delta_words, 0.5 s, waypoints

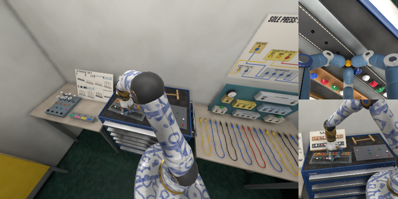R -153 620 441, 0 100 1, -100 0 9, 13, tips 0 -15 132, 12 7 132, -13 8 132. Base. Camera 1605, 0 74 67, 100 0 0

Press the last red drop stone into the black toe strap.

R right 71 up 37 near 20 cw 16 open 8t500496501i503502500m497502500 B500500500
